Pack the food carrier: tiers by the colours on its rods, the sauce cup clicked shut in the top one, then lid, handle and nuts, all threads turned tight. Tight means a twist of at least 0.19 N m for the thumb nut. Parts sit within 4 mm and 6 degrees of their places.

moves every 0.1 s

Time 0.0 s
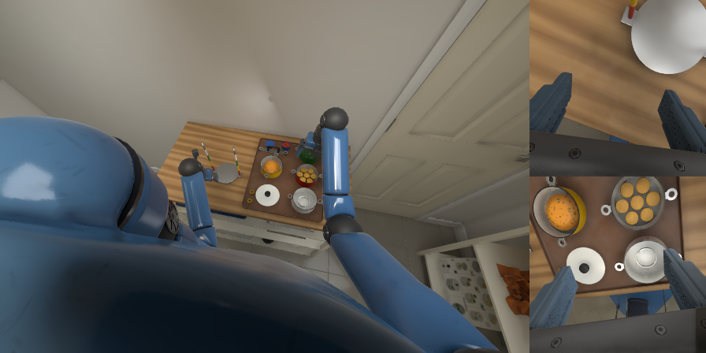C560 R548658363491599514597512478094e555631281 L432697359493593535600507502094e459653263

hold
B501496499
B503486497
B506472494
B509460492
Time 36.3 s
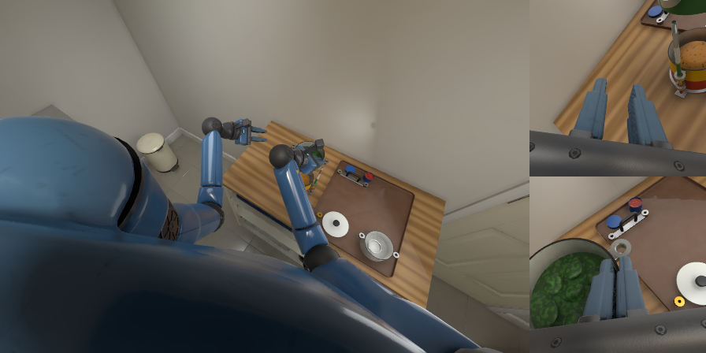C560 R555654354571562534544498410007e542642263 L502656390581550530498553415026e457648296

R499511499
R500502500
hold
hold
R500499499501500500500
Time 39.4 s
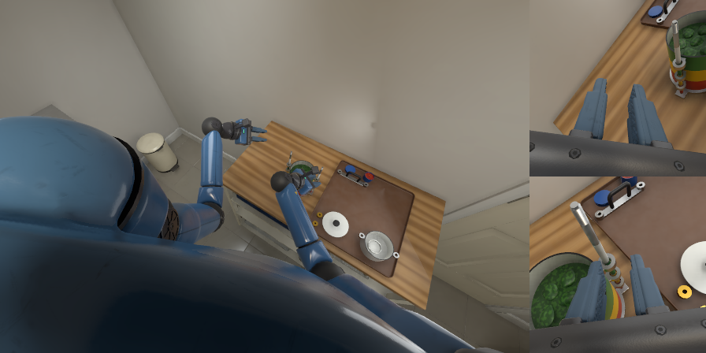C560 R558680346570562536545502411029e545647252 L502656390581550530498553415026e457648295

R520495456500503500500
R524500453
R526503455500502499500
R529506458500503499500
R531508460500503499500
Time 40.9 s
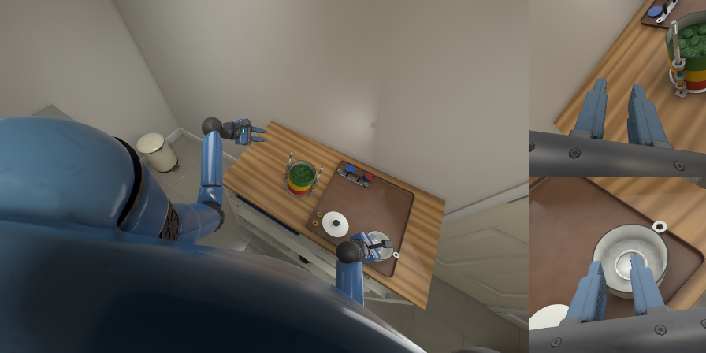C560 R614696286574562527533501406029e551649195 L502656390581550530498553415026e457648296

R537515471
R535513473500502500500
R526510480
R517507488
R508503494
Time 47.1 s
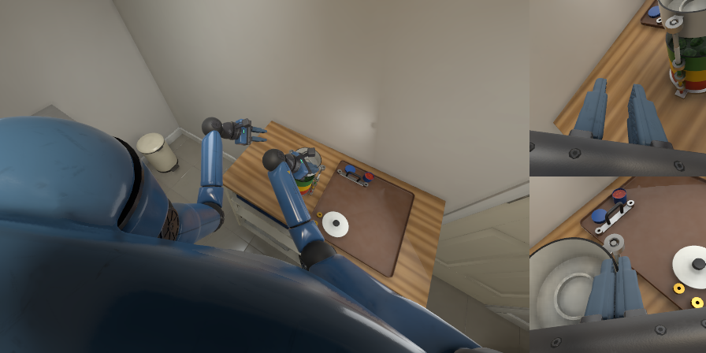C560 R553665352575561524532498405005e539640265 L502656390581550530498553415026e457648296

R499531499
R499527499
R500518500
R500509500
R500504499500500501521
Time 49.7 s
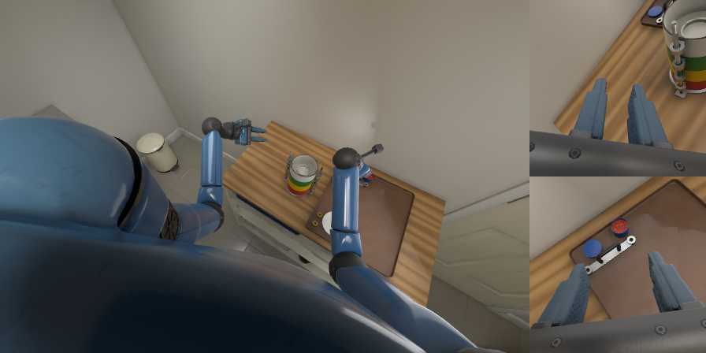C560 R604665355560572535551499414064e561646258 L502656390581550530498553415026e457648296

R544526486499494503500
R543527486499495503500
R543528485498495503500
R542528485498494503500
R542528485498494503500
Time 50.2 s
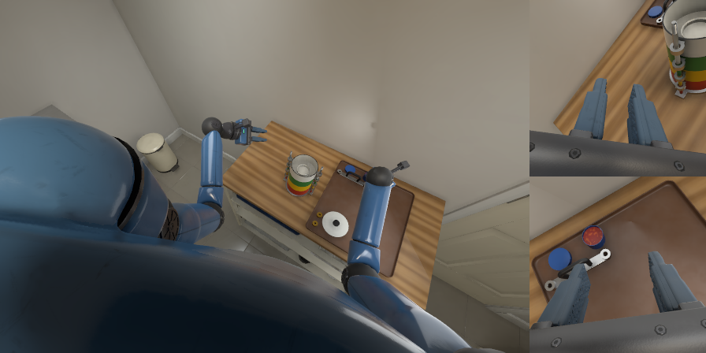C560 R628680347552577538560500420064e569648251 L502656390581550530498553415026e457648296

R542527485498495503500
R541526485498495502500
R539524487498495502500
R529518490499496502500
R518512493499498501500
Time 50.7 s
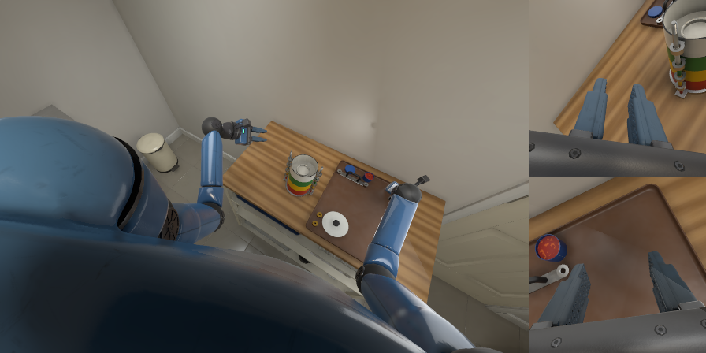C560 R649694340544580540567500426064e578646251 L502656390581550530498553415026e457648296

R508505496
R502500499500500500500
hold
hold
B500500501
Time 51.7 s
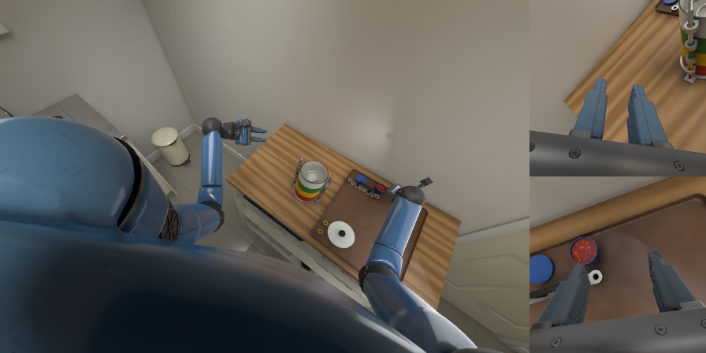C560 R651695340543581540568500426064e579646252 L502656391581550530498553415026e457648297

B522493561
R500500499 B519494554
B515495541
B508497524
hold
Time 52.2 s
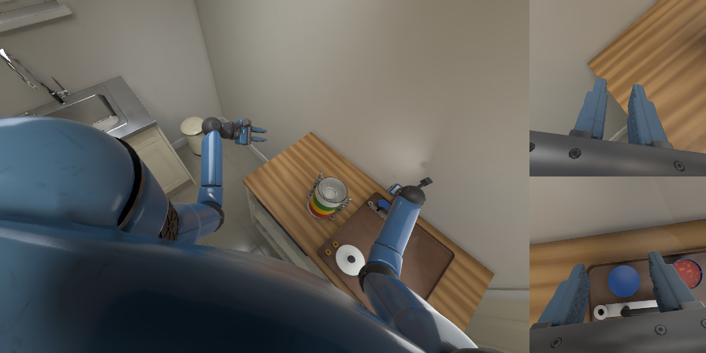C560 R651696339543581540568500426064e579646250 L502657390581550529498553415026e457648295

hold
hold
hold
hold
hold
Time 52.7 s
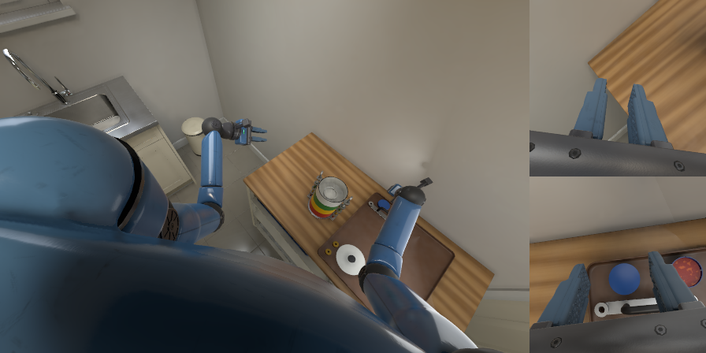C560 R651695340543581540568500426064e579646252 L502656390581550530498553415026e457648296

R500508501
R500515500
R500524500
R500530500
R500530500
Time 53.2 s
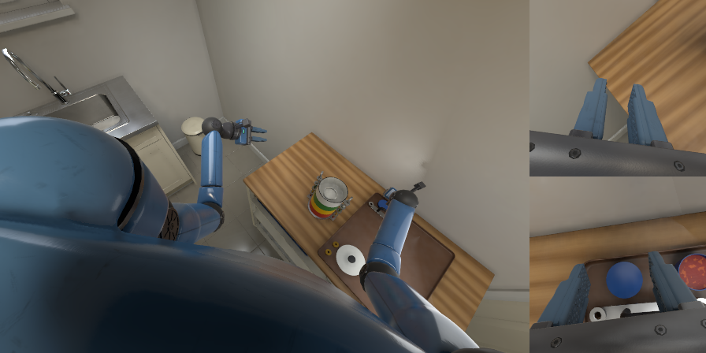C560 R652704340543581540568500426064e580645253 L502656390581550530498553415026e457648296

R500527500
R500524500
R500522500
R500517500
R500513499
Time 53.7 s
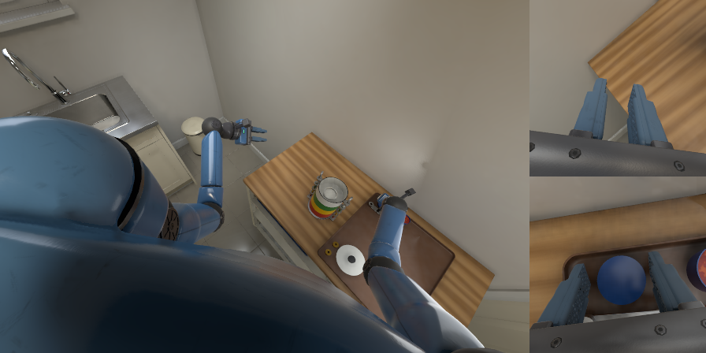C560 R652719340543581540568500426064e582643256 L502656390581550530498553415026e457648296

R500507499
R500502500
hold
R499500500499500500497
hold
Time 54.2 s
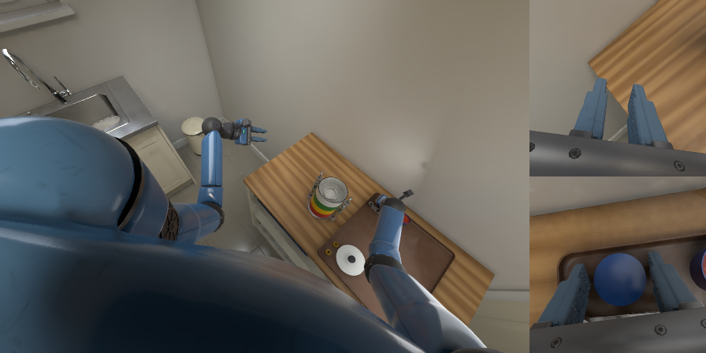C560 R652721340543581539568500426064e583642257 L502656390581550530498553415026e457648296

R500499500
hold
R500500500500500500497
R500500500
R500499500500500500497
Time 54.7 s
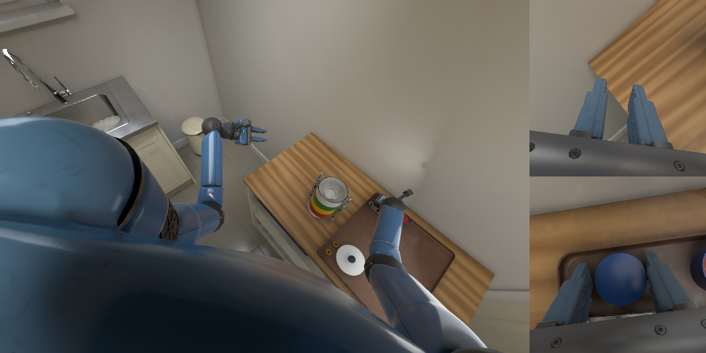C560 R652721340543581539568499426058e583642257 L502656390581550530498553415026e457648296

hold
R500500499500500500497
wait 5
R500501499
hold
hold
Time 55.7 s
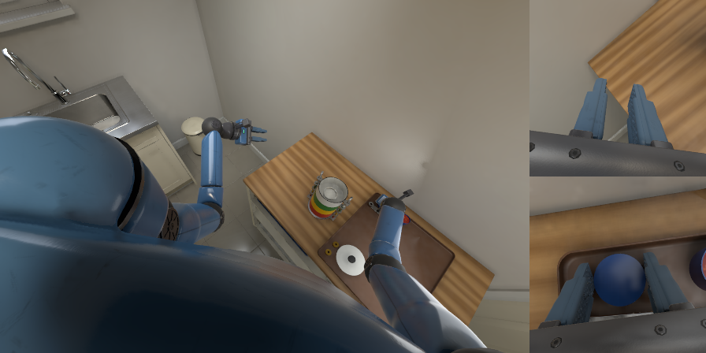C560 R652721340544581539568499426054e583642257 L502656390581550530498553415026e457648296

R500495499
R501488498
R507481494501504500500
R511479486500509500500
R515485481500512500500
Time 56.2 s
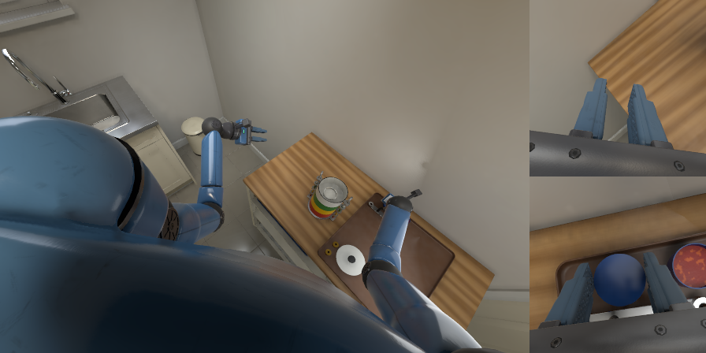C560 R655713335547581535561500421054e581644253 L502656390581550530498553415026e457648296

R518492479500512500500
R515497483499509500500
R509499490499506500500
R504500495500503500500
R501500498
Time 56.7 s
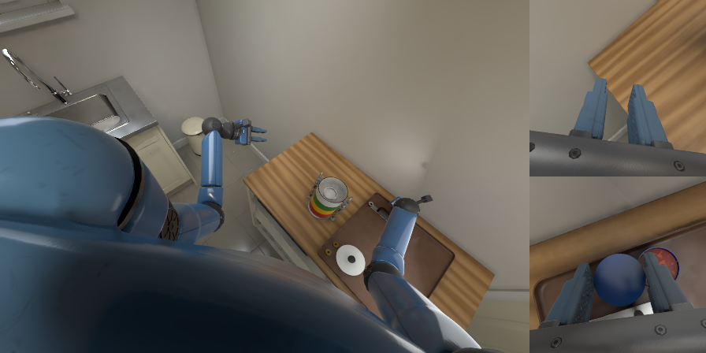C560 R661712329550581529550500414054e582645252 L502656390581550530498553415026e457648296

hold
hold
hold
R504499496
R508497490
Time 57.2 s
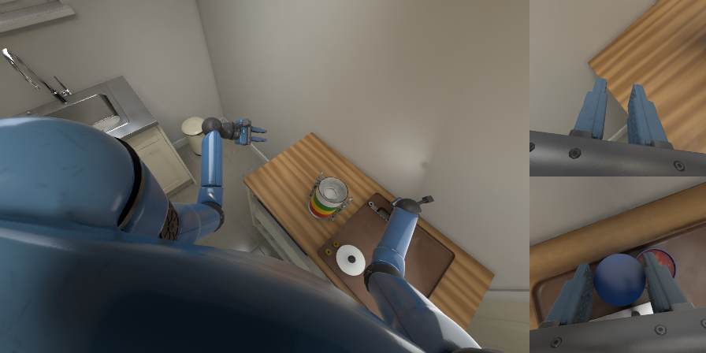C560 R662711328551581529551499414054e582645251 L502656390581550530498553415026e457648296

R511497485
R513498484
R512502486500501499500
R508506490
R504509495500500500500
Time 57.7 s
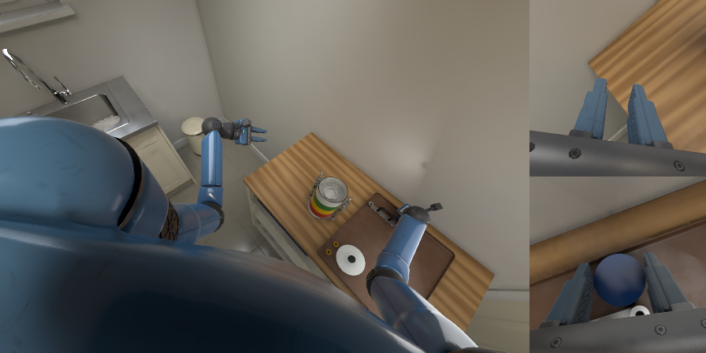C560 R667713321551581529550499413054e583645249 L502656390581550530498553415026e457648296

R501508499
R500506500
R500505500500500500507
hold
hold
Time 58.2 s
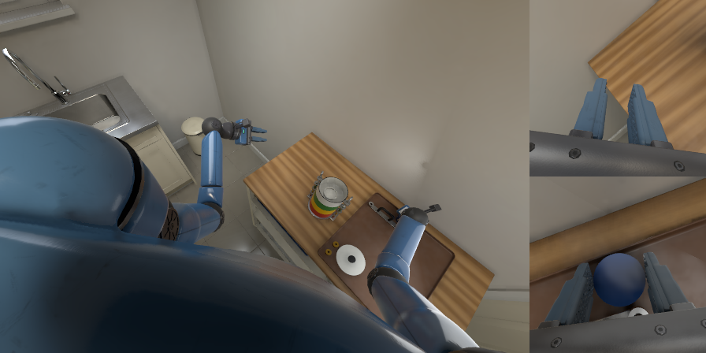C560 R668715321552581529550499413056e584645249 L502656390581550530498553415026e457648296

R500503500
hold
hold
hold
hold
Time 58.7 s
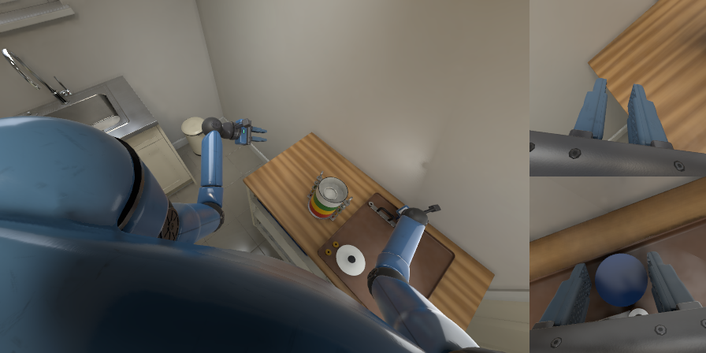C560 R668715321551581529550499413062e584645249 L502656390581550530498553415026e457648296

hold
hold
R500495500
R500491499
R499492499
R499494499
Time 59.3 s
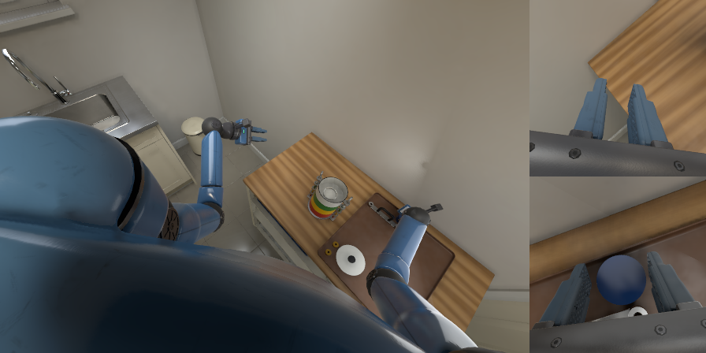C560 R668712321551581529550499413062e583646248 L502656390581550530498553415026e457648296

hold
R500499500
R501500500500501501464
hold
R500499500501500500500
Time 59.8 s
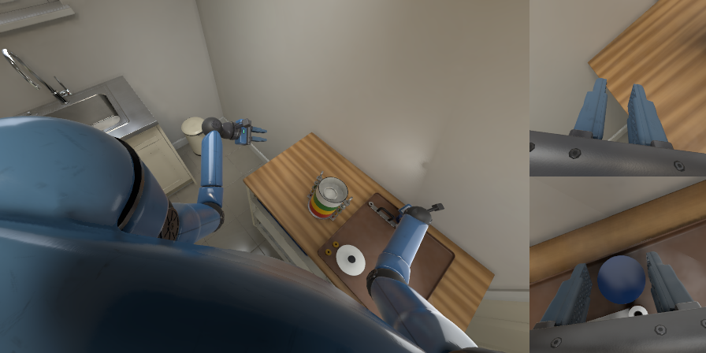C560 R668712321551581528549500413053e583645248 L502656390581550530498553415026e457648296

hold
hold
hold
R500501500
R500504500
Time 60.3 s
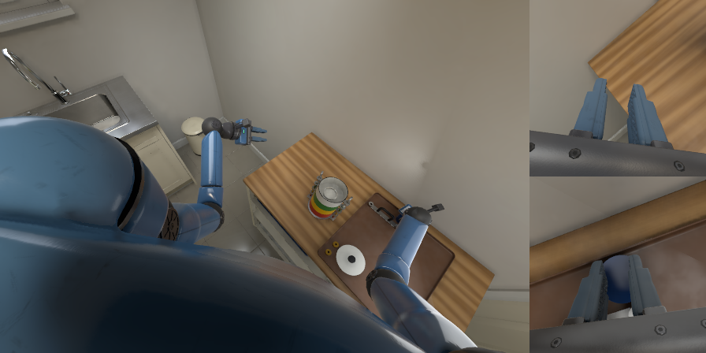C560 R668712321551581529550500413026e583646248 L502656390581550530498553415026e457648296

R501507500
R501508500
R501510500
R501512500
R502515500499500501500
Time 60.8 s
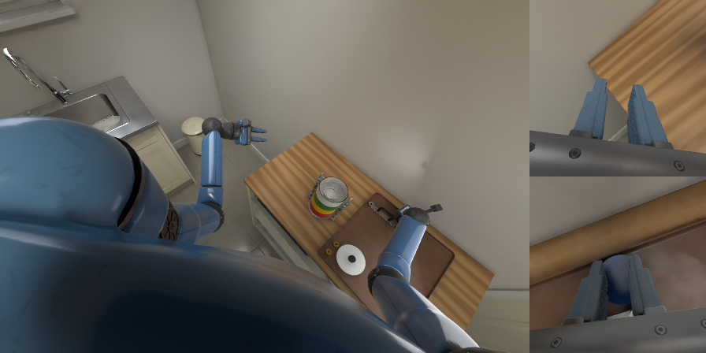C560 R669713322552580530550500413026e586645250 L502656391582550530498553415026e458648297

R503515501
R502516500
R502516500
R501515500
R500510499
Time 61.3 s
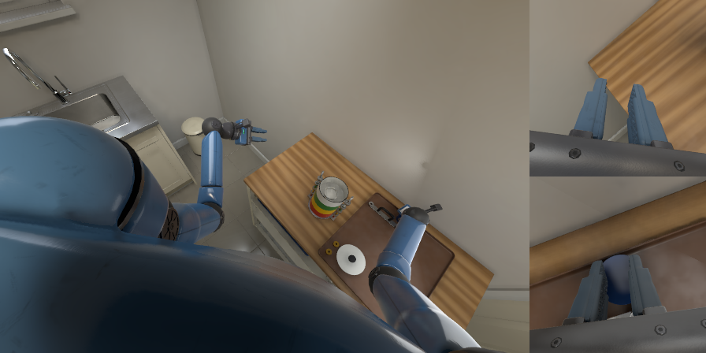C560 R670713322552580530550500413026e586645251 L502656391582550530499553415026e459648297

R499504498
R498499498
R498494498499500501539
hold
R498496499
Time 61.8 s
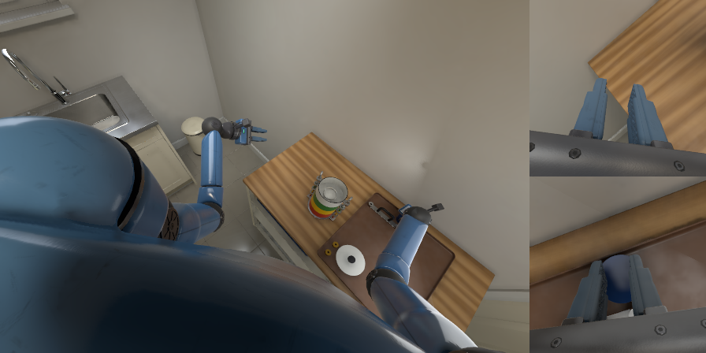C560 R667712320551581529550500413026e583646248 L502656390581550530498553415026e457648296

R499498499
hold
hold
hold
hold
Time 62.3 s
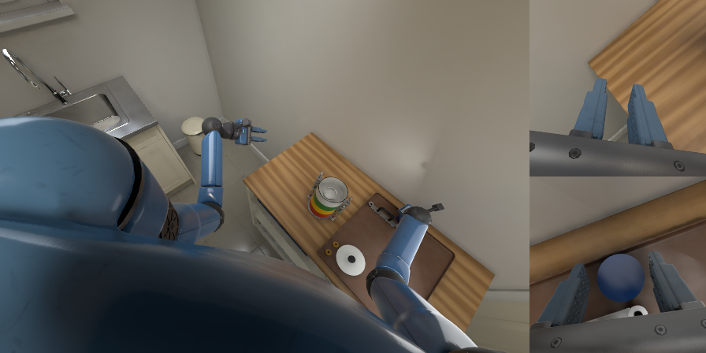C560 R667712320551581529550500413065e583646248 L502656390581550530498553415026e457648296

hold
hold
hold
R500504500
R501509500
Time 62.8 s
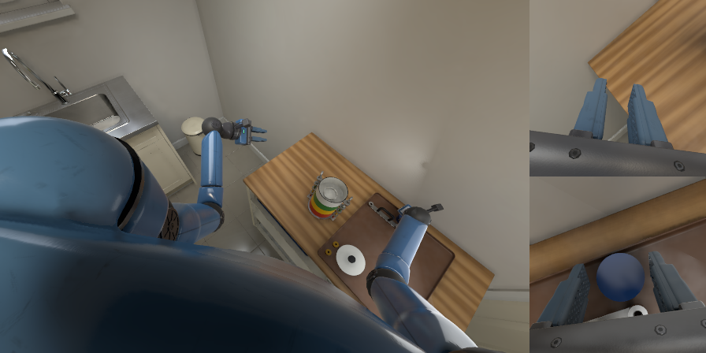C560 R668713321551581529550500413065e583645248 L502656390581550530498553415026e457648296

R501508500
R500505500
hold
hold
R500499500500500500497
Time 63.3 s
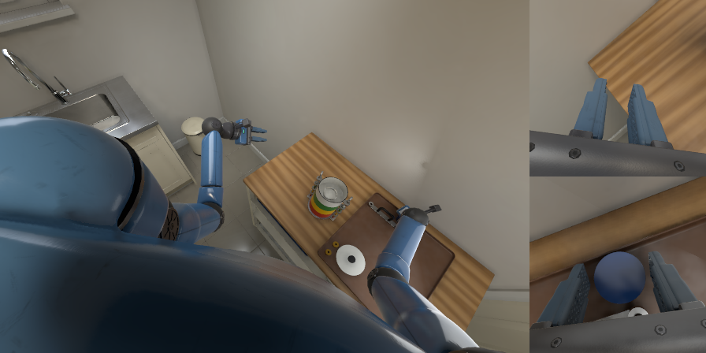C560 R668715321551581529550500413065e584645249 L502656390581550530498553415026e457648296

hold
hold
hold
R500500500500500500497
hold
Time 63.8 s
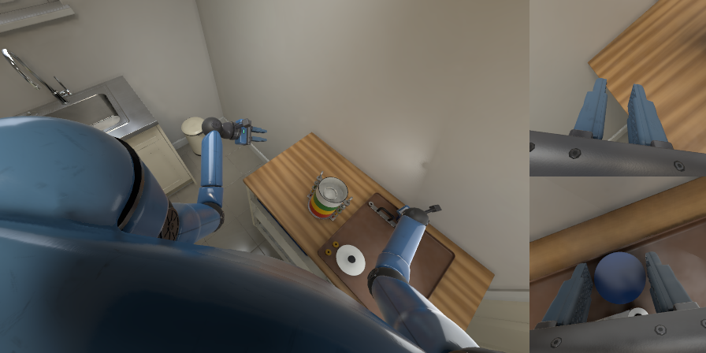C560 R668715321551581529550500413059e584645249 L502656390581550530498553415026e457648296

R500500500500500500497
hold
R500500499500500500497
hold
R500500500500500500497
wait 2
R499492500
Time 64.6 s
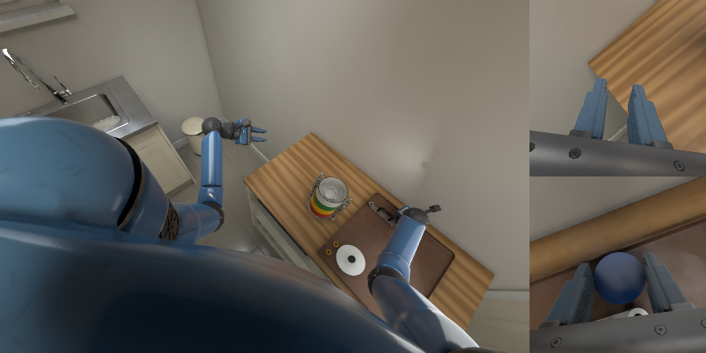C560 R668715321551581529550500413054e584645249 L502656390581550530498553415026e457648296

R498483500
R493471501501499500500
R486463502500498500500
R477462504500496500500
R469464506500494500500
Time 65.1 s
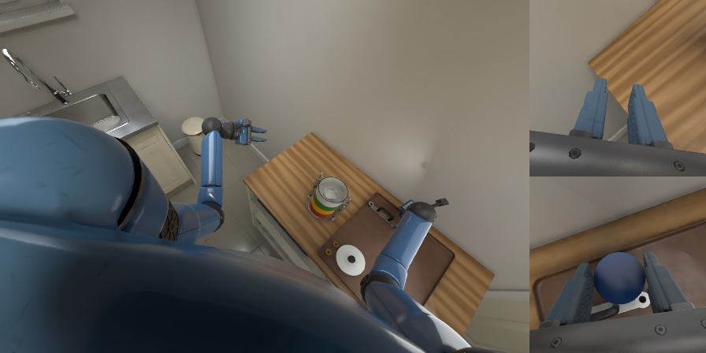C560 R661699322550581531552500415054e578648245 L502656390581550530498553415026e457648296

R462467508500493500500
R458470509500493500500
R457472509500493500500
R457472509500493500500
R456472509500493500500
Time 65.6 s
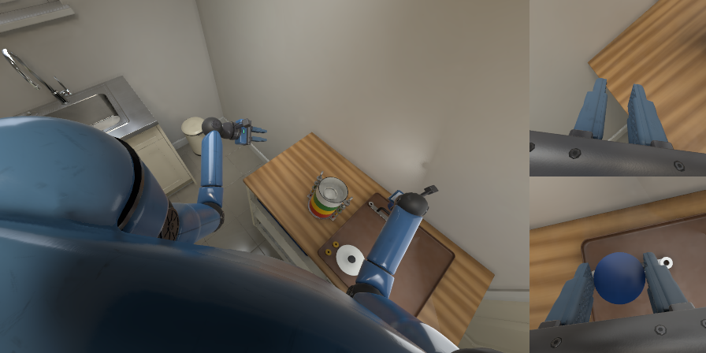C560 R639682326546581537563500422054e569651239 L502656390581550530498553415026e457648296

R456471509500492500500
R455472509500492500500
R455474509500492500500
R454476509500492500500
R453478509500493501500
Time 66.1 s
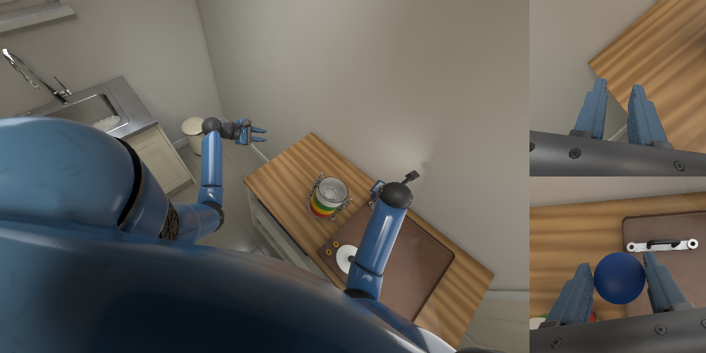C560 R614668330540581543574499433054e563652237 L502656390581550530498553415026e457648296

R451481510500493501500
R450483510500492500500
R449487510499492500500
R449492510499492500500
R451499510500493500500
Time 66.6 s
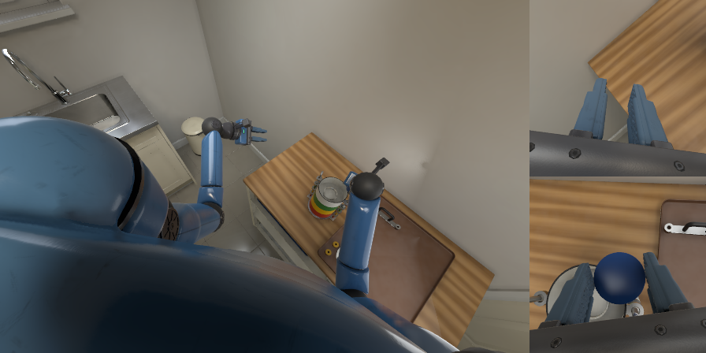C560 R587659335534581548583499444054e559652238 L502656390581550530498553415026e457648296

R455506509500494501500
R471511505500495501500
R486512502
R496508500
R500503500
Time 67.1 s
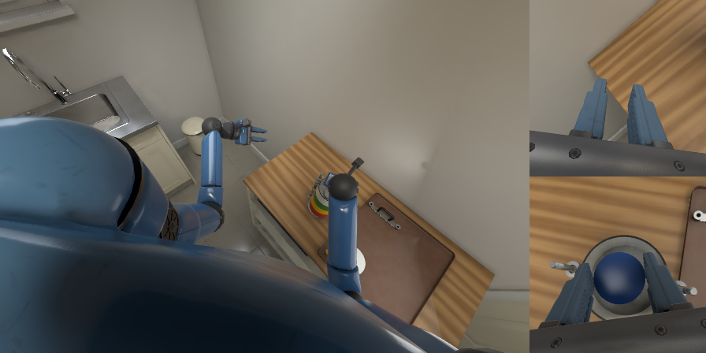C560 R573664338530581550586499449054e557652237 L502656390581550530498553415026e457648296

hold
hold
hold
hold
R499506499
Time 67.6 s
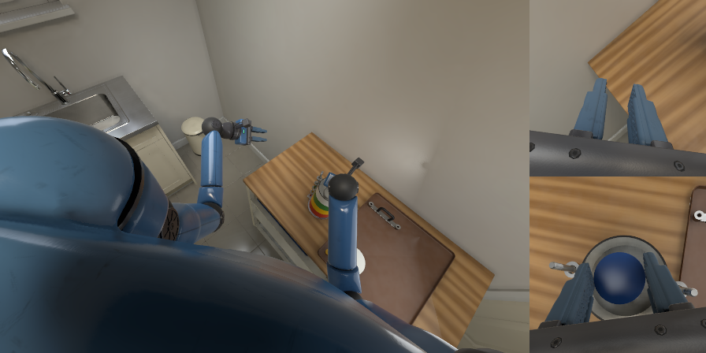C560 R573664338530581550586500450054e557652237 L502656390581550530498553415026e457648296

R499514498
R500520498501500500500
R500522499
R500520499
R500515500
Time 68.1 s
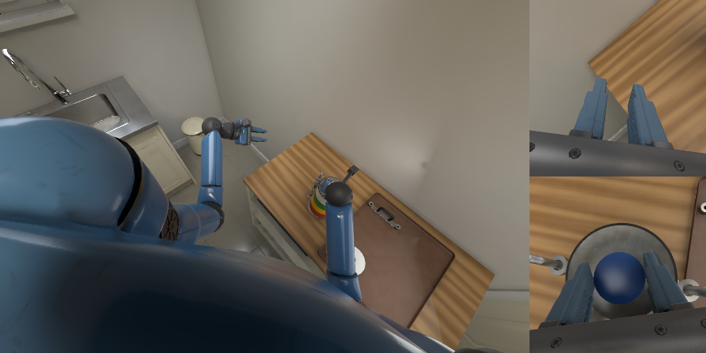C560 R573674337530581551586500450054e557653232 L502656390581550530498553415026e457648296

R500508500
R500504500500500500508
hold
hold
hold
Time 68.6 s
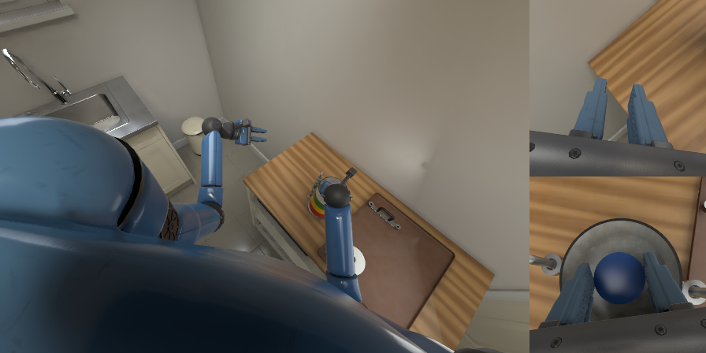C560 R573677337530581551586500450060e557653231 L502656390581550530498553415026e457648296

hold
hold
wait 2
R500492500
R498484498500500500484
R492479489501501500500
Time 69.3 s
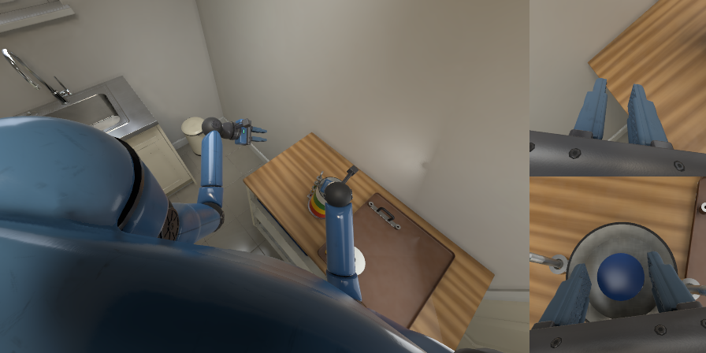C560 R572673336530581551586500449062e557653232 L502656390581550530498553415026e457648296

R484478478502502499500
R478486466502504498500
R475497459503505498500
R481507454504505497500
R490514452505505497500
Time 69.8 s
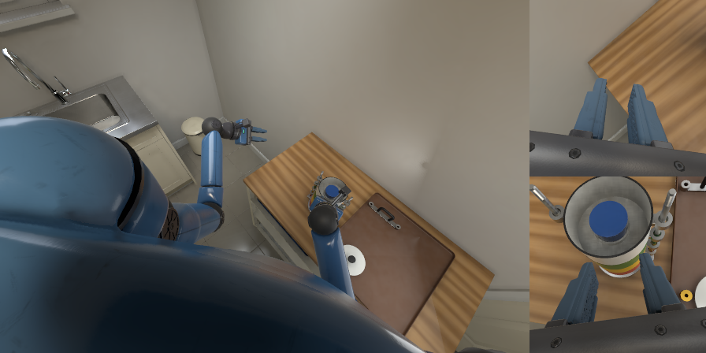C560 R562670316537576553582500443046e559653215 L502656390581550530498553415026e457648296

R503521454505506497500
R513526458504506497500
R520530462503505497500
R525531466503505497500
R529531469503505497500
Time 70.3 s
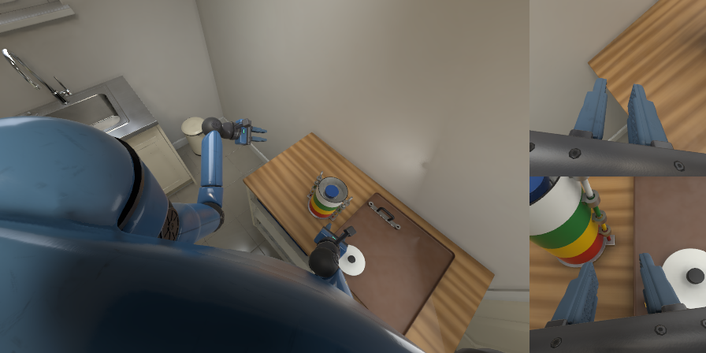C560 R571685294547570554576500435046e569646188 L502656390581550530498553415026e457648296

R531532471503505497500
R531532471503505497500
R531531472503504497500
R531531473503504496500
R529529474503504497500
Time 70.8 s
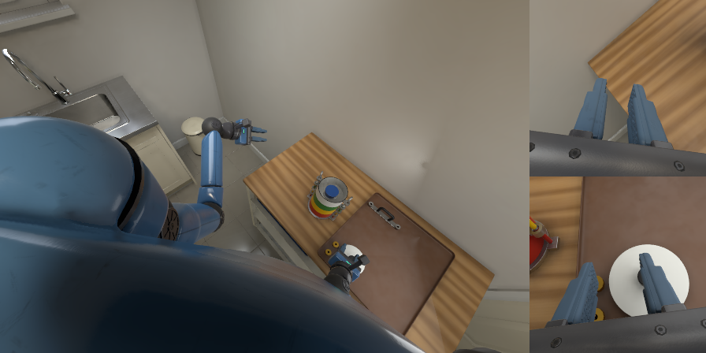C560 R589703279555563554570500428046e561639173 L502656390581550530498553415026e457648296

R521521480502503498500
R512513487501502498500
R506506494
hold
hold
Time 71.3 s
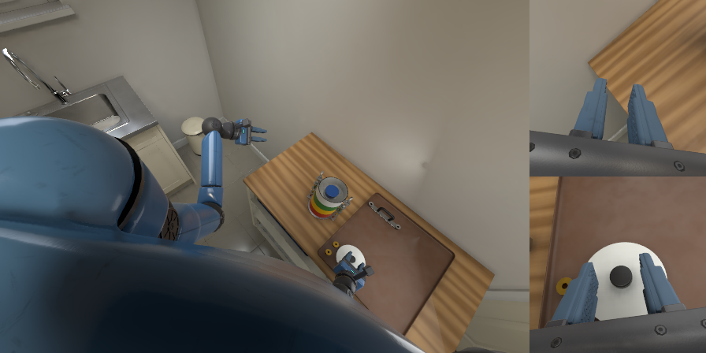C560 R594708274558561554568500427046e551638171 L502656390581550530498553415026e457648296

hold
hold
hold
R500499501
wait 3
R501506501
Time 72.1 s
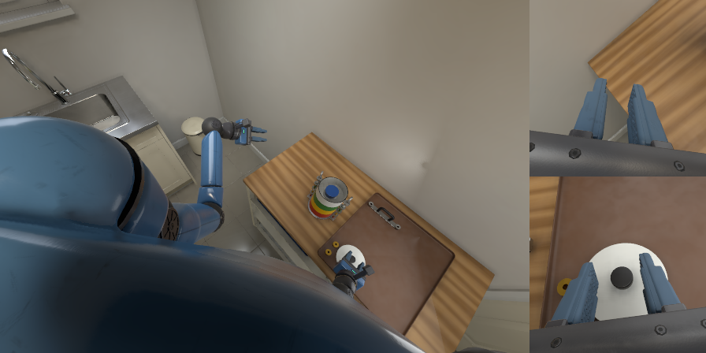C560 R594708274558561554568500427046e551638171 L502656390581550530498553415026e457648296

R503512503
R504515504
R505517505500501501500
R504515504
R503511503500500500500
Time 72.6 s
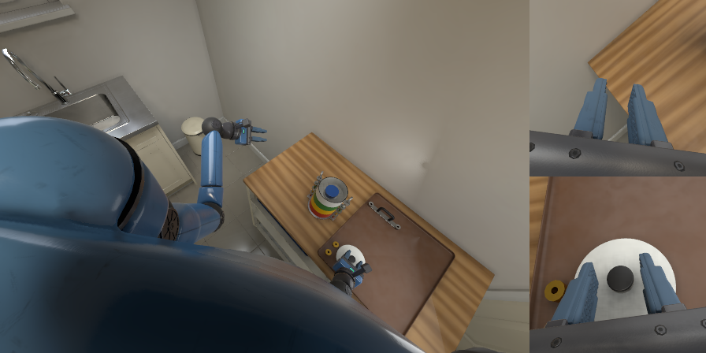C560 R596715276558562553567500426046e548641177 L502656390581550530498553415026e457648296

R502506501
hold
hold
R500499500500500500460
R500500500500500500460
R500500500500500500460
